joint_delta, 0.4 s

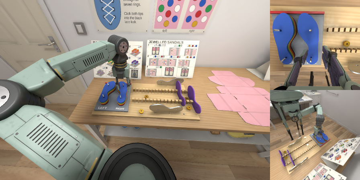R joints -74 111 76 112 66 94 -42, 640 96 115, 0 0 -100, 0 -100 0, 46. Torso joints 584. Base. Head 3 45. Camera 237 4 496, 71 4 -71, 5 -100 0

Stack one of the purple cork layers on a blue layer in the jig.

R648516490460486519383466 B500500500
